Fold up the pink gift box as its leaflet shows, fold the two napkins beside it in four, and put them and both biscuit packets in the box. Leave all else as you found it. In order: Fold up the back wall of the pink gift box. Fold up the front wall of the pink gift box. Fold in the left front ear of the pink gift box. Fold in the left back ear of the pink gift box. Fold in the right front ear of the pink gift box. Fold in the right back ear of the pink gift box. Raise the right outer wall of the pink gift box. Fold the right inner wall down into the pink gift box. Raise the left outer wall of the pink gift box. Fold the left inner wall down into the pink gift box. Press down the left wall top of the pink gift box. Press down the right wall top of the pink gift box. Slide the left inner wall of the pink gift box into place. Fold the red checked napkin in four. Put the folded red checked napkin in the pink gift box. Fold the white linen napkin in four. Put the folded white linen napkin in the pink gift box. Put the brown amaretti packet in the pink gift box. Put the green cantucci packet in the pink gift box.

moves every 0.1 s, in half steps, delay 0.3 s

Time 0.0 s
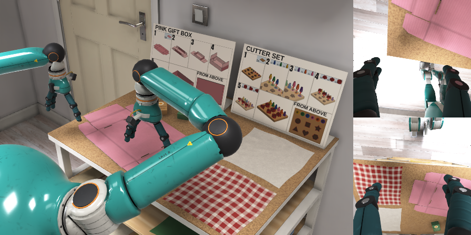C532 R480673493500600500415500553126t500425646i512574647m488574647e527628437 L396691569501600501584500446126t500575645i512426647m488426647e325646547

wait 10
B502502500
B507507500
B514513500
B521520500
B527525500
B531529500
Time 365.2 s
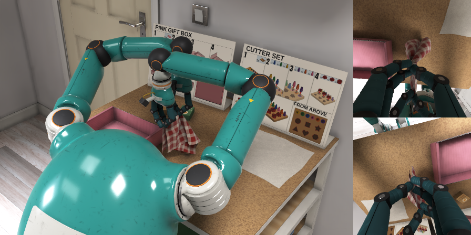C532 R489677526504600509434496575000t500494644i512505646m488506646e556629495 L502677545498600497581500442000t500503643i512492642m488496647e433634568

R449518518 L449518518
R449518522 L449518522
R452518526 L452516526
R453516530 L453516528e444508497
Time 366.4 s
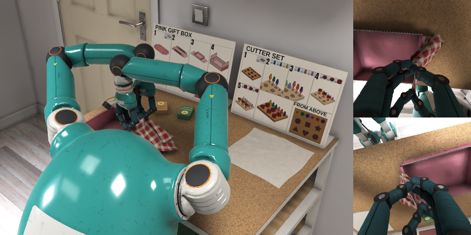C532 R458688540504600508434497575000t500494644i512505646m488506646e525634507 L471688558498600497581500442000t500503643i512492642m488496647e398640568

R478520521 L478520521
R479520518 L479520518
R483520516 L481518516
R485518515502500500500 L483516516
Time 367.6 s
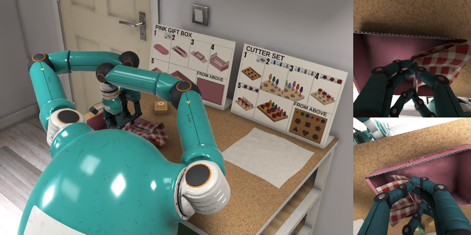C532 R445700552504600509434496575000t500494644i512505646m488506646e507643509 L457700570498600497581500442000t500503643i512492642m488496647e384644564

hold
L500500500498500500500
hold
hold
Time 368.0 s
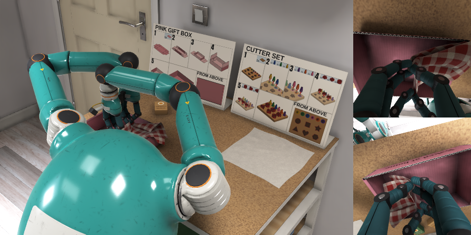C532 R445700552504599509434496575000t500494644i512505646m488506646e507643509 L457701571498600497581500442000t500503643i512492642m488496647e384645563

R495502503 L496504503
R491506506 L491508506
R487510509 L487510507
R485512509 L487510507
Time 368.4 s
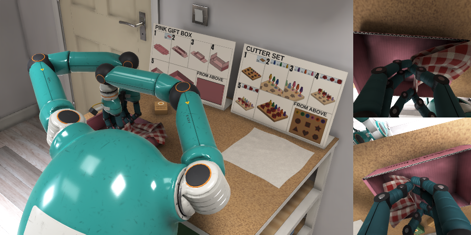C532 R445700552504599509434496575000t500494644i512505646m488506646e507643509 L457701570498600496581500442000t500503643i512492642m488496647e384645564

R485514509 L485514509
R484518509 L484518509
R482522510 L482522512
R482524512 L482522512
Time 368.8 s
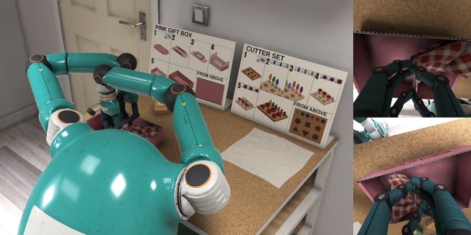C532 R442702554504600509434496575000t500494644i512505646m488506646e503645508 L455703572498600496581500442000t500503643i512492642m488496647e382645563

R484526511 L482524512
R486526511 L484526511
R488526511 L488526511
R489524508 L489524506
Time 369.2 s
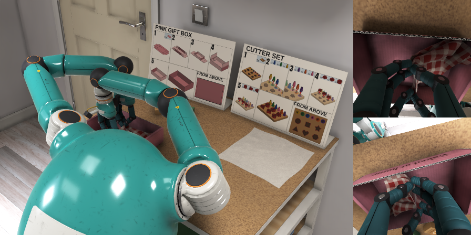C532 R438707556504600509434496575000t500494644i512505646m488506646e497648508 L451707574498600496581500442000t500503643i512492642m488496647e379646561

R493522505 L493522504
R495520503 L495520503
R496516503 L496516503
R498512502 L498514502
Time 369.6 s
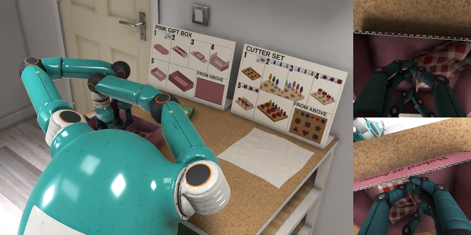C532 R436712558504600509434496575000t500494644i512505646m488506646e492652507 L448713576498600496581500442000t500503643i512492642m488496647e377647560

R500508500
R500504500
hold
hold
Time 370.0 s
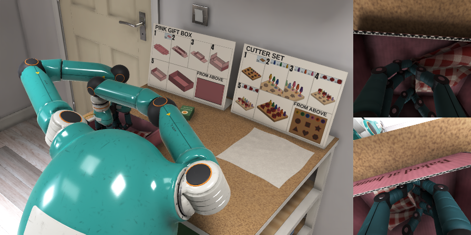C532 R435716559504600509434496575000t500494644i512505646m488506646e490655506 L447716577498600496581500442000t500503643i512492642m488496647e377648560

hold
R498498500 L498500502
R495496503 L495498505
R491496506 L493496505
R491498506 L491496506
R491500506e471488489 L489498508
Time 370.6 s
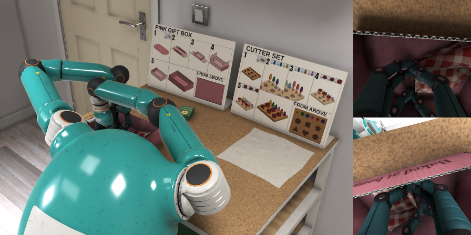C532 R435716559504600509434496575000t500494644i512505646m488506646e490655506 L447716577498600496581500442000t500503643i512492642m488496647e376648560

R489498508e464486485 L489500508
R491496508e475490487 L489502508e495492495
Re491492496 L489502506e495492495
R500500502502500502500 L495500505
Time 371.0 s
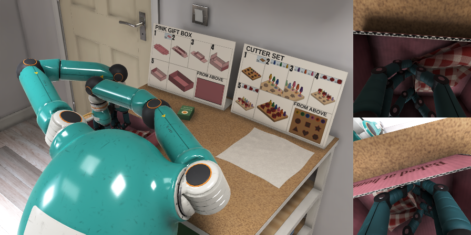C532 R433716560504600508434496575000t500494644i512505646m488506646e485654504 L445716579498600496581500442000t500503643i512492642m488496647e375647559

hold
R500500502500500500500
hold
hold
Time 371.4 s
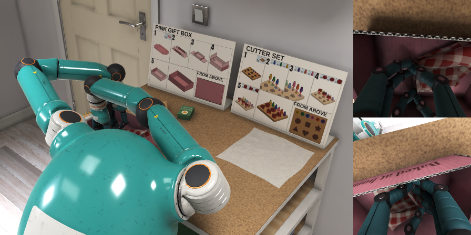C532 R432716561504599509434495575000t500494644i512505646m488506646e483653503 L443716580498600496581500442000t500503643i512492642m488496647e374646558

R507488495 L507490495
R513478491 L513478491
R516472491 L516472491
R516472489e528468509 L516472491
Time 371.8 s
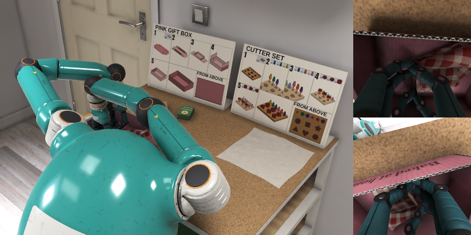C532 R432716561504599509434495575000t500494644i512505646m488506646e482653503 L443716580498600496581500442000t500503643i512492642m488496647e374646558

R516470489e527464505 L516470489
R516470489 L516470489
R518468488 L518470488
R520468488498500500500 L520468488
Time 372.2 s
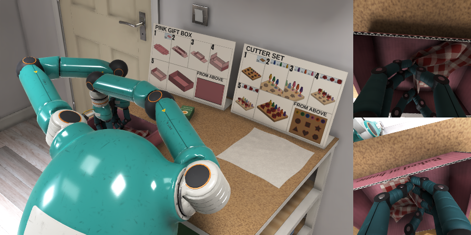C532 R435710559504599510434495575000t500494644i512505646m488506646e489647505 L446711578498600497581500442000t500503643i512492642m488496647e376646559

R520468488 L520466488
R520464486 L520464488
R524460485500498500500 L522462485500498500500
R525458485500496500500 L524458485500496500500
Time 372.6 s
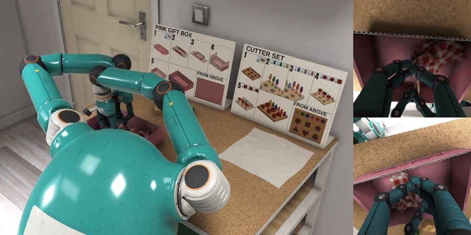C532 R439703556504599510434495575000t500494644i512505646m488506646e496640506 L450704575498600497581500442000t500503643i512492642m488496647e378645560

R527454482498496500500e533464493 L525454485500496500500
R527448482498496500500e533460489 L525450485500496500500
R531444482500496498500e534460487 L525446485500496500500
R533446479500494498500 L529446482500494500500
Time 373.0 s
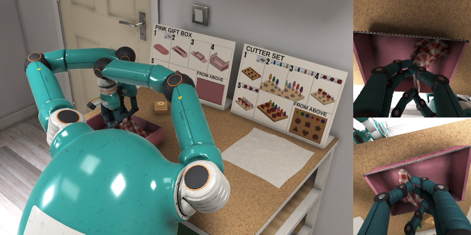C532 R444695553504599510433495574000t500494644i512505646m488506646e504634506 L455695572498600497582500443000t500503643i512492642m488496647e382643562

R535450479498494500500 L531450480498494502500
R536456476498494500500 L533456479500494502500
R540470474500490500500 L533468479500490500500e534484507
R543480471500482500500 L533480479500482500500e529482504
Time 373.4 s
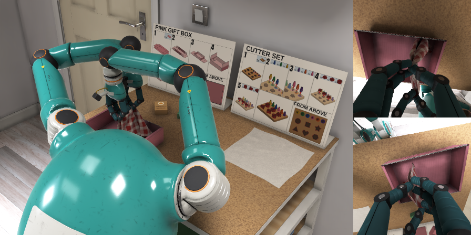C532 R450683549504599510430496571000t500494644i512505646m488506646e511625503 L461684568498600497584500446000t500503643i512492642m488496647e388640565

R551486467498476500500 L532486475500476500500
R556488464498470500500e570488484 L533490473500470500500
R558490464498468500500 L533490471500466500500m500522489
R560492462500466500500 L534490467500466500500i500508497
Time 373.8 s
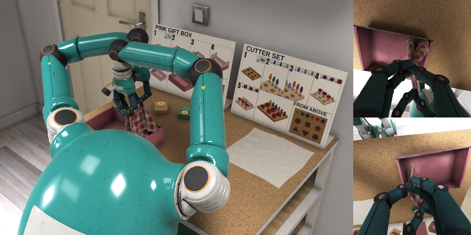C532 R459676543502599510424495565000t500494644i512505646m488506646e523620501 L468677564498600496588500453000t500503643i512492642m488496647e396637566

R561494459500464500500 L535494462500466500500
R561494459498466498500 L535494462500466500500t500480488m500522488
R561494459498464498500e569506470 L533496461500464500500
R560496462498464500500e567506466 L531496461500464500500
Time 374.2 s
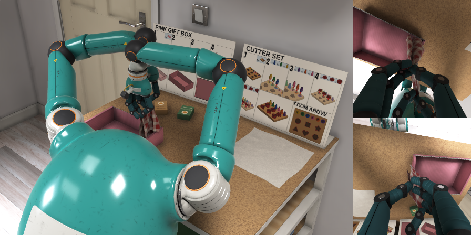C532 R471674536500599510411495545000t500494644i512505646m488506646e539619497 L475674557499600496597500476000t500503643i512492642m488496647e403634568

R556498462498464500500 L529498460500462500500
R556498462500464500500 L526498458500462500500
R551502461500464500500 L524502456500462500500t500480488
R549502460498464498500 L521502453500464500500
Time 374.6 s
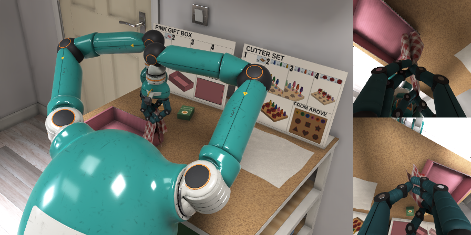C532 R485673527497599510402495519000t500494644i512505646m488506646e555621491 L483673549500600496600500502000t500503643i512492643m488497647e411631568

R547502460498462498500 L518504447498464500500
R543504461498464500500t500509496i500492497m500491496 L516504448498462498500e524476489
R541506459498464500500 L516504448500462500500i500509496
R537506462500464500500t500508496m500492496 L515504450500464500500
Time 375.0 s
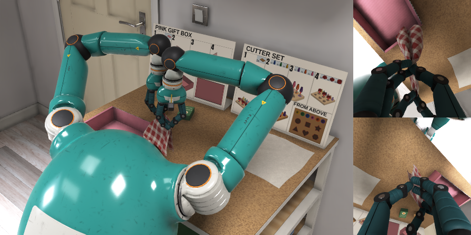C532 R496673519495599509400495492000t500494644i512505646m488506646e568625484 L488673539501600497595500530000t500503643i512492643m488496647e418628567

R536508468500466500500e536516464 L515508452500466500500
R535508473500466500500t500510496i500492496m500490496 L514508456500466500500
R534508477498466500500t500509496m500491496 L515508460500466500500
R535512483498470498500 L518512466500468500500
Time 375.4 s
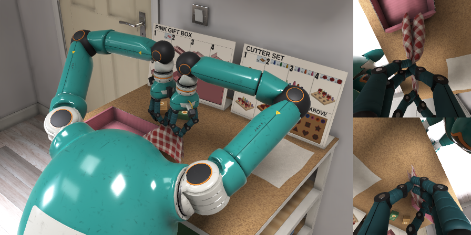C532 R506674510492599507407495464000t500494644i512505646m488506646e577630477 L492674527503600497584500555000t500502643i512491643m488496647e424623565

R535526489500476498500t500511494i500490495m500489495 L522526475500476500500
R536540495500484500500t500509496i500492496m500491496 L525540485498482500500
R535554501500488500500t500510495i500491496m500490496 L526554497498488500500
R531562510500490500500t500512494i500489495m500488495 L525562505500490500500
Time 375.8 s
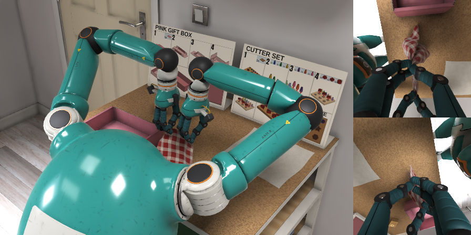C532 R513676505491600504418495443000t500494644i512505646m488506646e584634470 L496677519503600498568499574000t500502643i512491643m488497647e431620562

R524560518t500515492i500487493m500486493e514532489 L519560515e518522507
R521552522t500517490i500485492m500484492 L517552523m500523487
R520544527t500519489i500484491m500482491 L516544531
R520540531t500521487i500482490m500480490 L519542535
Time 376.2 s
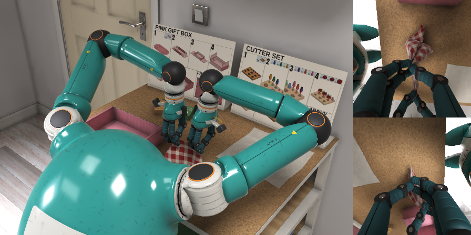C532 R520687506491599503425495434000t500494644i512505646m488506646e589643466 L501687517503600498559500581000t500502643i512491643m488497647e439623562

R521538533 L519538535
R523536532 L517536533
R520532531 L516534531
R520532529 L516534531
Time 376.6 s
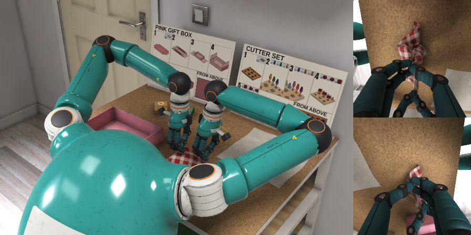C532 R524697511490599503425495434000t500495644i512505646m488506646e590648466 L506697522503600498559500581000t500502643i512491643m488497647e441629564

R520530527 L516532529
R517528525 L514530528
R515528524 L511530526
R515528522 L511528526
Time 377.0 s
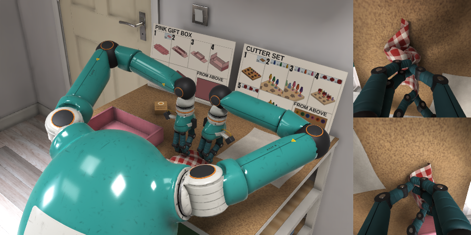C532 R529704518490599503425495434000t500495644i512505646m488506646e590653467 L510705529503600497559500581000t500502643i512491643m488497647e443634566

R516526521 L511528524
R516524521 L511526522
R514524520 L511526522
R512522518 L509524523
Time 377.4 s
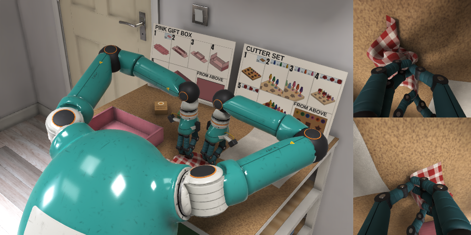C532 R532710523490599503425494434000t500495644i512505646m488506646e590657468 L513711534503600497559500581000t500502643i512491643m488497647e444638567

R509514513 L503516516
hold
hold
L496502503500500500500
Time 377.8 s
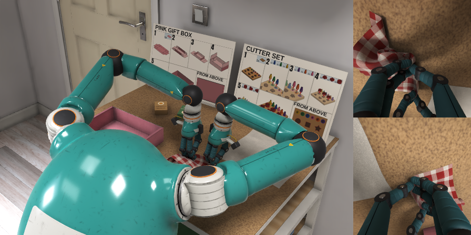C532 R534715527490599503425495434000t500495644i512505646m488506646e590660469 L516716538504600497559500581000t500502643i512491643m488497647e446642568

L500500500
hold
hold
hold
L500500500
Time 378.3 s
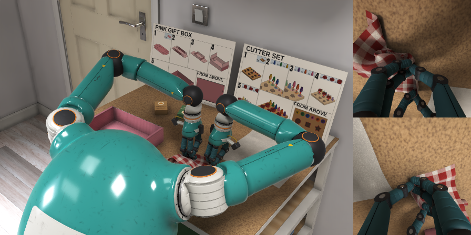C532 R535716528490599503426495433000t500495644i512505646m488506646e590661469 L516716538504600497558500581000t500502643i512491643m488497647e446642568

hold
hold
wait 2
Rt500518490i500485492m500484492 Lt500484490i500508497m500519489
Rt500506496i500495496m500494496 Lt500496497i500503500m500506495
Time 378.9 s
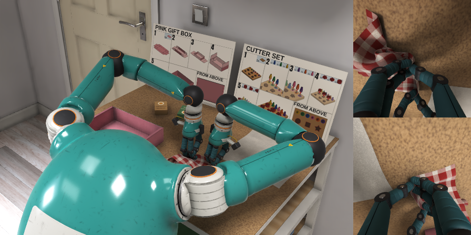C532 R535716528490599503425495434000t500495644i512505646m488506646e590661469 L516716538504600497559500581000t500502643i512491643m488497647e446642567

Rt500494501i500506500m500505500 Lt500509502i500497503m500493499
Rt500490502i500509501m500508501 Lt500513503i500495504m500490500
Rt500489502i500509501m500509501 Lt500514503i500494503m500490499
Rt500494502i500506501m500506501 Lt500508501i500497501m500493500
Rt500498500i500502500m500502500 Lt500502500m500498500
Rt500499500i500501500m500501500 Lt500501500i500498500m500498500
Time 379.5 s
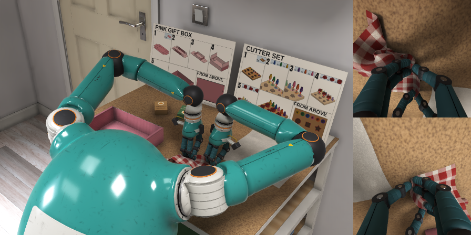C532 R535716528491600503425495434006t500488645i512511646m488511646e590661469 L516716538503600497558500581006t500511645i512488646m488490647e446642568

R500498500t500495500i500506500m500505500 L498500502t500505500i500492500m500495500
R500496500t500497500i500502500m500502500 L497500505t500502500i500495501m500498500
R500494500t500492500i500508500m500508500 L497498505t500508500i500488500m500492500
R500492500t500496500i500504500m500504500 L498494502t500504500i500491500m500496500
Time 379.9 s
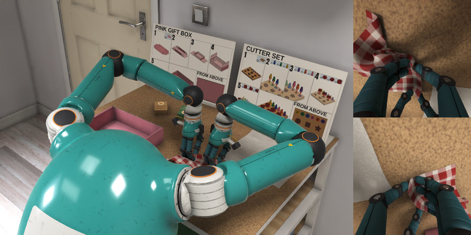C532 R535716528491600503425495434014t500484645i512515647m488515647e590661469 L516716538504600497559500581014t500516645i512486646m488485646e446642568

R500488500t500494500i500507500m500507500 L500488500t500507500i500488500m500493500
R500484500t500499500i500501500m500501500 L500482500t500501500i500498500m500498500
R500478500t500496500i500504500m500504500 L500474500t500503500i500500501m500496500
R500474500t500499500i500501500m500501500 L502470500i500502500
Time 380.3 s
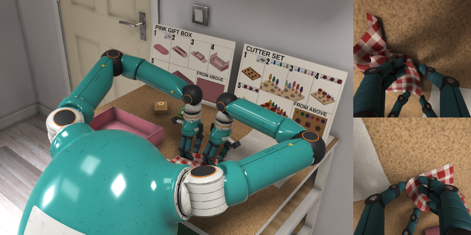C532 R535715527490600503425495434027t500477646i512521647m488521647e590660469 L516715539504600497559500581030t500523645i512475646m488479646e445642568

R500472500t500497500i500503500m500504500 L502470500t500503500m500497500
R500470500 L500470500
R498468500502496498500i500502500 L498468500
R498470498499492496500 L494468499502498502500i500499500
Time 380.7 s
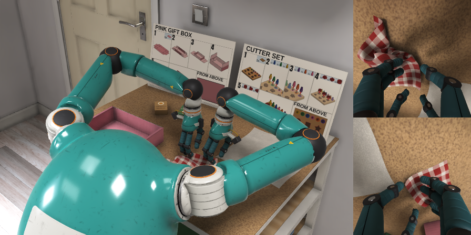C532 R535710527491600503425495434033t500474646i512524647m488524647e590658469 L516710539504600498559500581036t500526646i512473647m488475646e445640567

R495470493499488496500 L486468501502496502500
R491470487499484496500 L476470501500496502500
R486472480499484494500 L465472501500496502500
R483476475499484494500 L458476502
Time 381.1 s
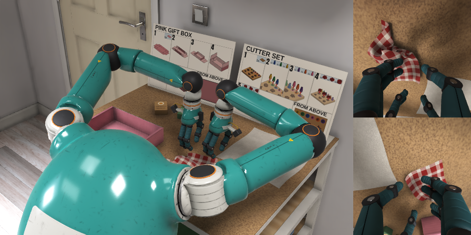C532 R535703527492600503428496431037t500472646i512526647m488527647e589655470 L515703539503600498558499582038t500528646i512473646m488473646e444636567

R480480471499484494500 L454480503503498504500
R480484471499486494500e496482503 L453484501501498504500
R480486473499488496500e496484503 L455488501500498502500
R483490475497490496500 L458492502500498502500
